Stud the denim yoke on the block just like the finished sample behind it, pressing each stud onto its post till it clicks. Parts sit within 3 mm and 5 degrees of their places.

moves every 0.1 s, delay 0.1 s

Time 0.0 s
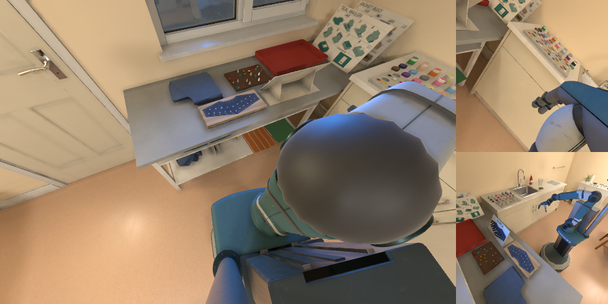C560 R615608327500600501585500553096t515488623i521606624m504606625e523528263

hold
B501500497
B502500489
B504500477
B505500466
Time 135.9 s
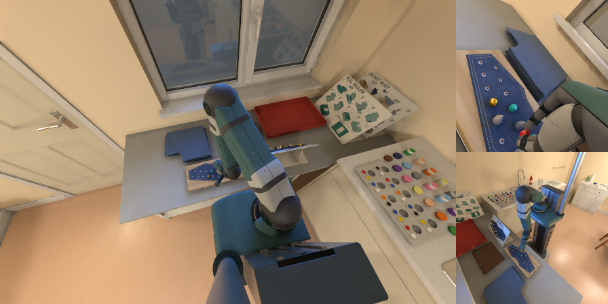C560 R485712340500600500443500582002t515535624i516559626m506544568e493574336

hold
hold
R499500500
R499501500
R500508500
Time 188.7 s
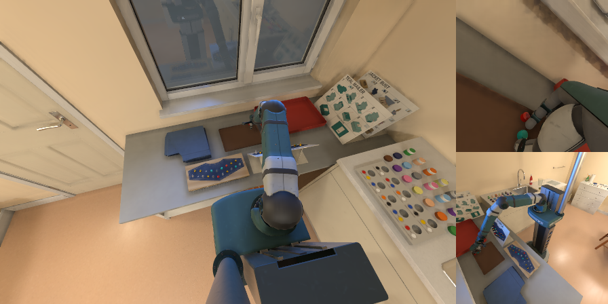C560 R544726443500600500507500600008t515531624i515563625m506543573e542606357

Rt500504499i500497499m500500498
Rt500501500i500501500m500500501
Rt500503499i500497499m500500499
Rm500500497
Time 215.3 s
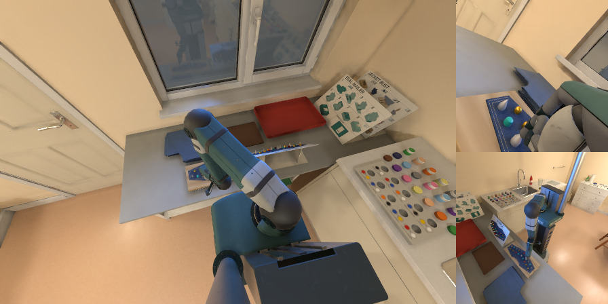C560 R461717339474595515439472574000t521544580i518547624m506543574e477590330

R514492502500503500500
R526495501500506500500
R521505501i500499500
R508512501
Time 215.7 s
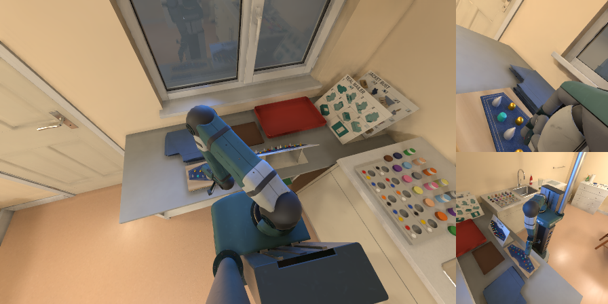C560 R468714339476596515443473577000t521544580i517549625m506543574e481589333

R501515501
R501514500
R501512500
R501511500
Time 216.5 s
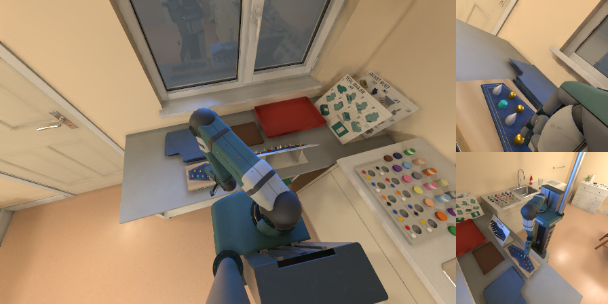C560 R469717340476596516443473578000t521544580i517547624m506543574e482590334

R492501522
R497505509500501500500
R500509501
R501512500
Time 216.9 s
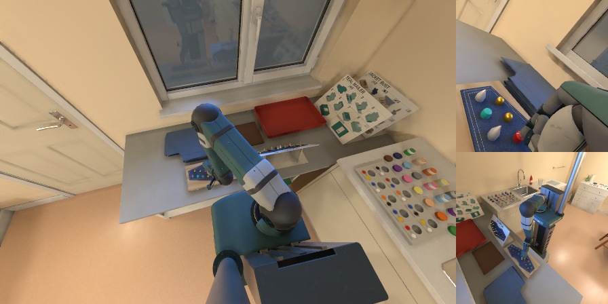C560 R466718347476596516445473579000t521544580i517548624m506543574e483591335

R501514500i499503501
hold
R501499500
R501485500
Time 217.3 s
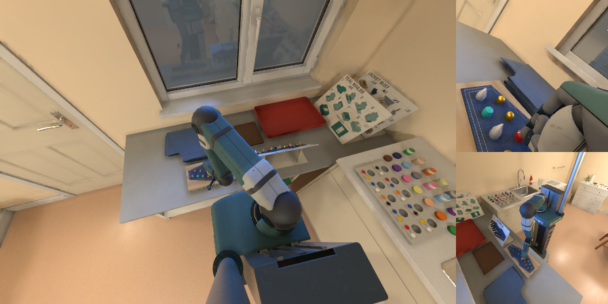C560 R465719348475595517446472579000t521544580i517548624m506543574e482591336

R500482501i500498500
hold
hold
hold
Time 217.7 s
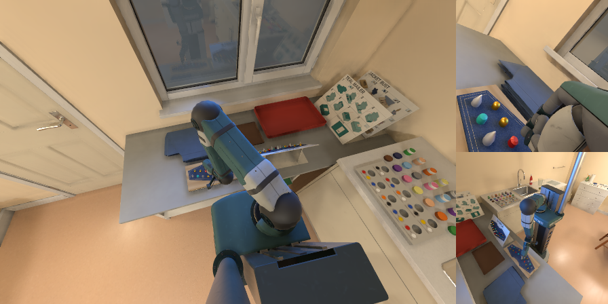C560 R466714348476596517445473579000t521544580i517548625m506543574e483586335

hold
hold
R517504500500504500500
R531508500500507500500
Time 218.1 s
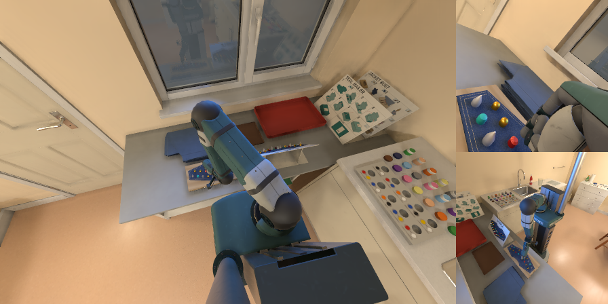C560 R467714348476596517446473579000t521544580i517548624m506543574e485587336

R525509499500505500500
R509509500
R501511500
R500513501
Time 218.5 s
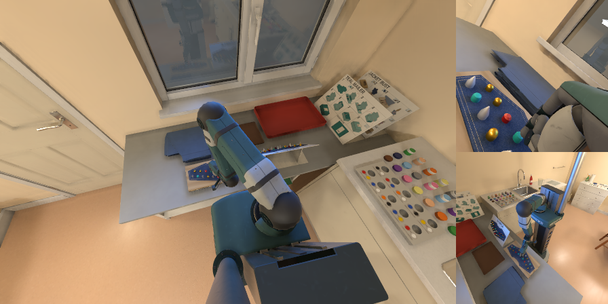C560 R475718347477596518451473583000t521544580i517547624m506543574e487593339

R502513500
R501513500
R501500500
R502485498
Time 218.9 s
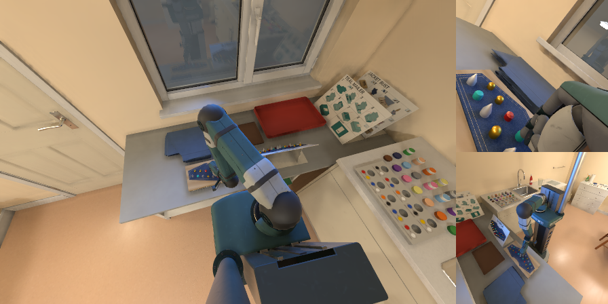C560 R474719348477595519451472582000t521544580i517548624m506543574e486593340

R505483484500498500500
R510491470500497500500
R508500476
R502505491
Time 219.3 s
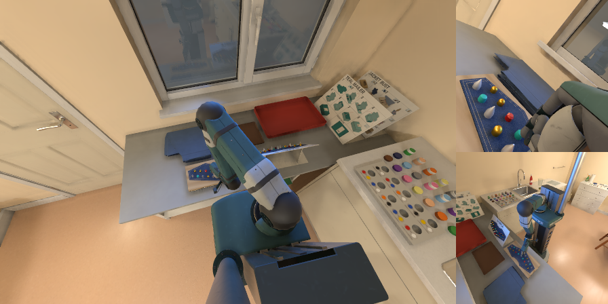C560 R477714340477596517449473581000t521544580i517548624m506543574e485592338

R500509499
R500512499500500500500
R500512499i500499500
R500511500i500501500
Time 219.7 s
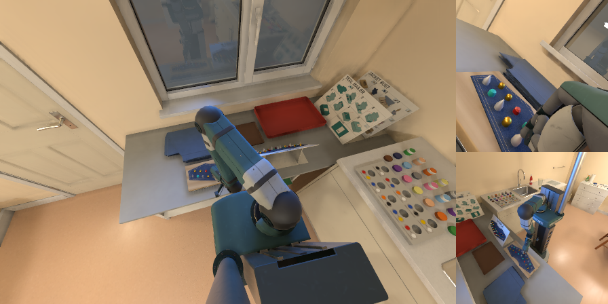C560 R477717339476595518449472581000t521544580i517548624m506543574e484595338

R500501500
R502492500
R516490499500504499500
R530495497500507500500
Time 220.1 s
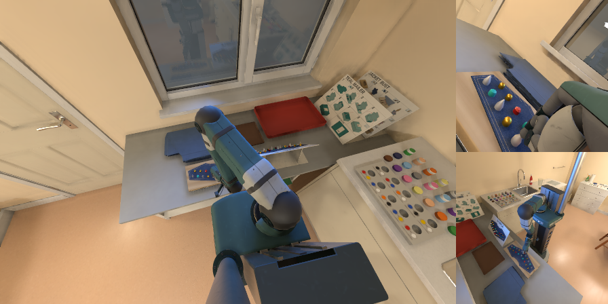C560 R479715338477596518449473581000t521544580i518546624m506543574e487592338

R524506497500506500500i500502501
R509513499
R501516500
R500515500
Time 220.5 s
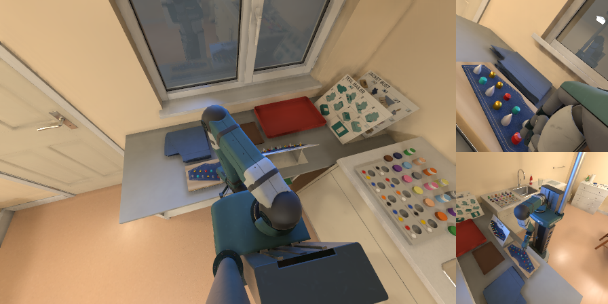C560 R486718338478596519454473585000t521544580i518547624m506543574e489600342

R501513500
hold
R500499501i499500500
R499485505
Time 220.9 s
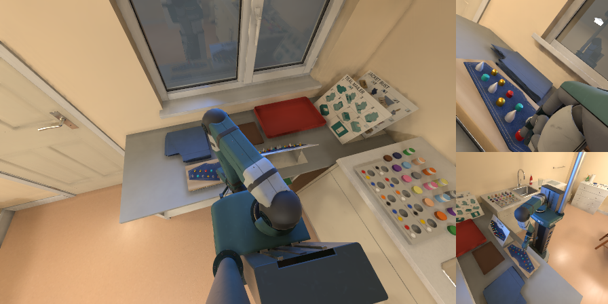C560 R486719338477595520455472584000t521544580i518549625m506543574e489600343

R493483521500502500500
R490491533500503500500
R492500527
R497504512
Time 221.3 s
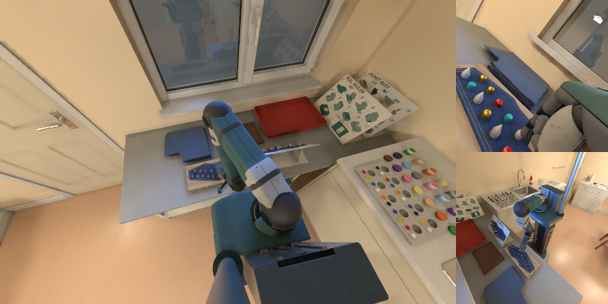C560 R483714347479596520457472586000t521544580i517548625m506543574e492590342

R500508502
R501511499500500500500
R501512500
R500511500
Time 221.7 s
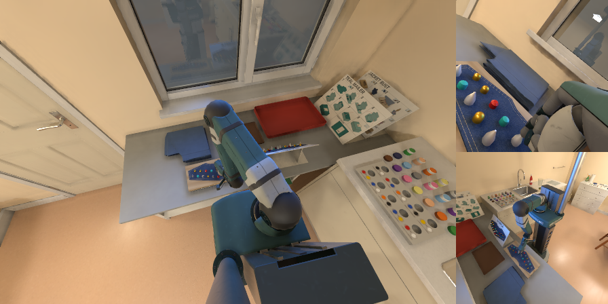C560 R483717348479596520457472586000t521544580i517548625m506543574e492593343

R500501499
R503492500499501499500
R516491507499506500500
R527495512500510500500
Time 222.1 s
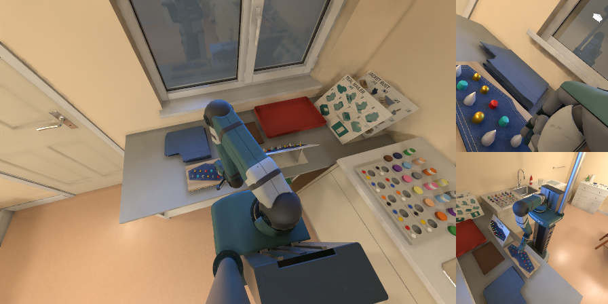C560 R484715348479596520458473587000t521544580i517548625m506543574e495590343

R522505510500507500500
R509513504
R501516501
R501515500
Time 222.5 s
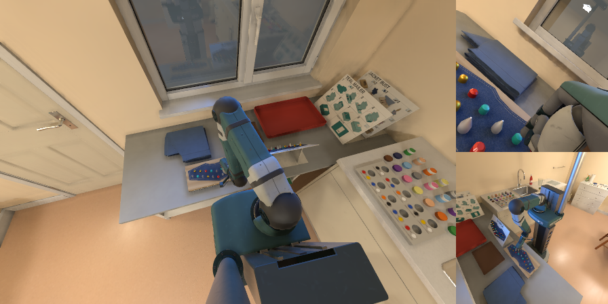C560 R491718351481596521465473590000t521544580i517548625m506543574e499595347

R502513500500500500500
R501513500
R501499500
R501485498
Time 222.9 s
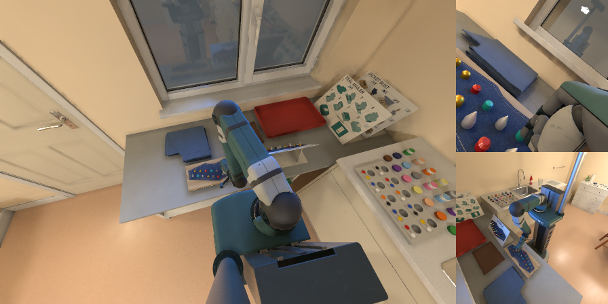C560 R491719352480595523466472590000t521544580i517548625m506543574e498596348

R503483484500498500500
R506490468500497500500
R504500475
R501505491500499500500
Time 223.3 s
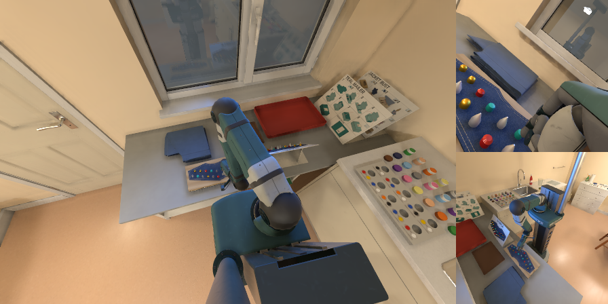C560 R493714343480596521463473589000t521544580i517548625m506543574e496595346

R500510499
R500512499
R500512500
R500511500
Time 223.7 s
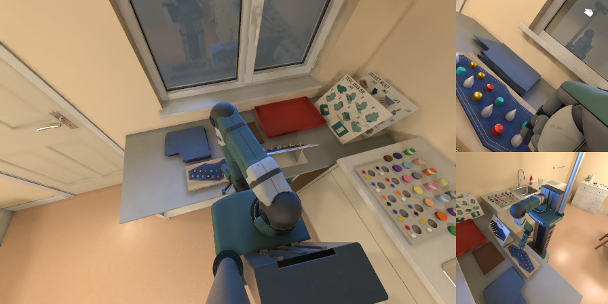C560 R492717343480595522463472588000t521544580i517548625m506543574e496599347

R500501500
R502492502
R512491510499505499500
R522495516500509500500
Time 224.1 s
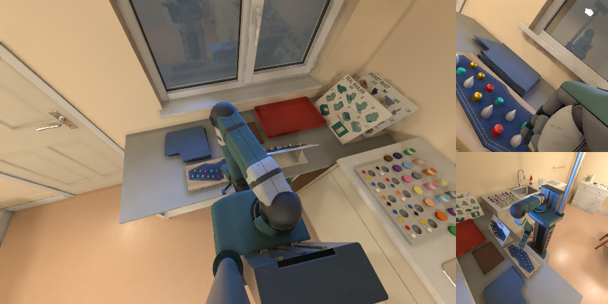C560 R494715343481596521463473589000t521544580i517548625m506543574e499595347

R519504513500508500500
R508512506
R501515501
R500514499
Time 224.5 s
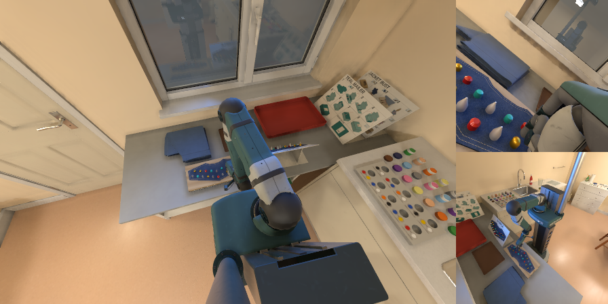C560 R499718347482596523471473592000t521544580i517548625m506543574e503598350

R501512500500500500500
hold
R500497499
R500483499
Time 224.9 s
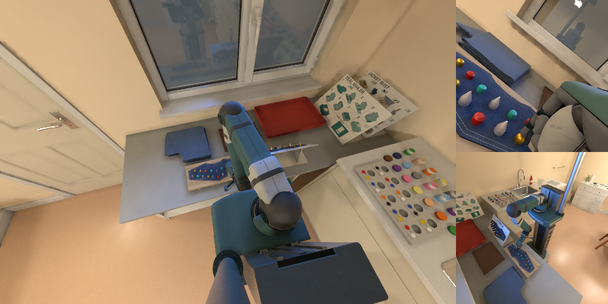C560 R499719348482596523472472592000t521544580i517548625m506543574e503599350

R500483500
R501491499
R500498500
hold
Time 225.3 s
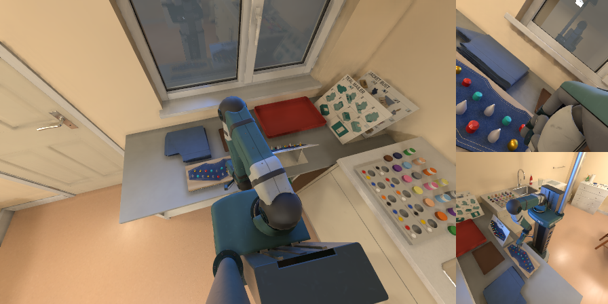C560 R499714347482596523471473592000t521544580i517548625m506543574e504594349

hold
hold
R499504517500502500500
R498508531500503500500
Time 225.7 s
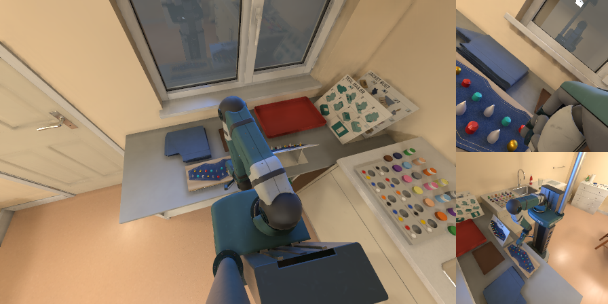C560 R499714348482596523471473592000t521544580i517548625m506543574e504593349

R499509525
R500509509500501500500
R500511500
R500513500
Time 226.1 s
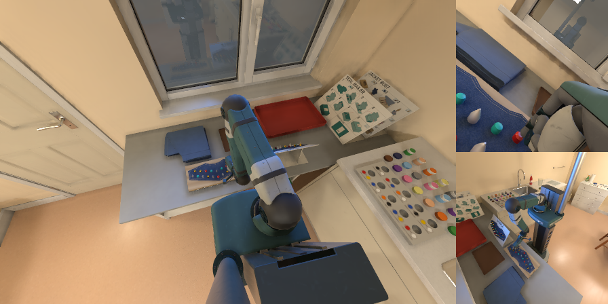C560 R498718356483596523474473593000t521544580i517548625m506543574e506595350

R501513500
R501514499
R500503500
R502493502498501499500
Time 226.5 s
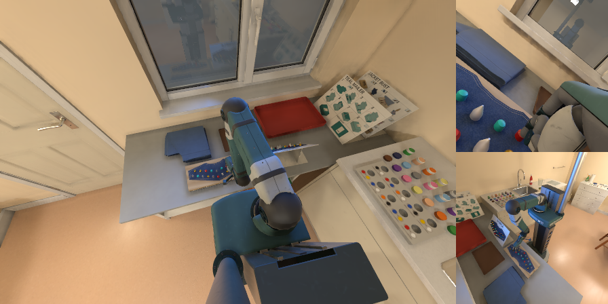C560 R498719356482595525475471592000t521544580i517548625m506543574e505596351

R513491512499505499500
R524493519500509500500
R520500515500507500500
R508504507
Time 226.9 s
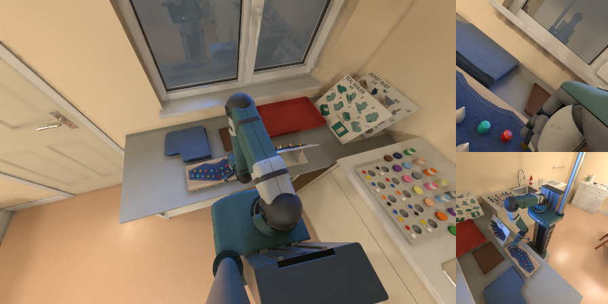C560 R504716361484596525482473595000t521544580i517548625m506543574e513592352

R502509501
R501512500
R501512500
hold
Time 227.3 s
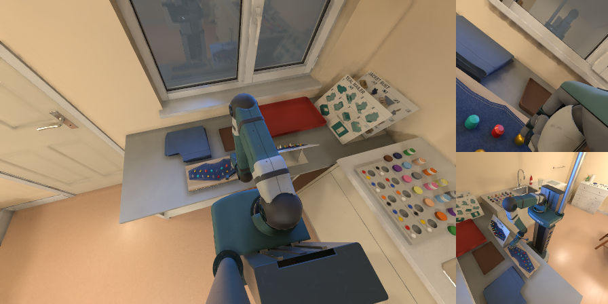C560 R505719362485596525483472594000t521544580i517548625m506543574e513595353

R501497498
R501484495
R502483479500498500500
R502491463500497500500
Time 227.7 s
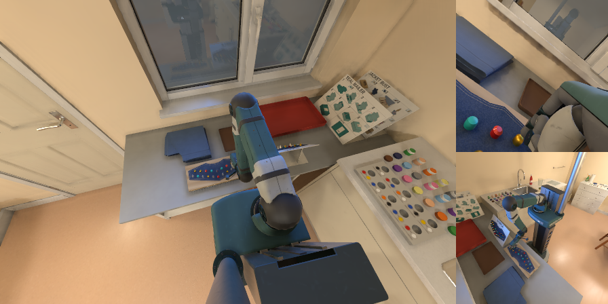C560 R506715360485596525482473595000t521544580i517548625m506543574e513590351

R502501471
R500505489
R500509498
R500512500
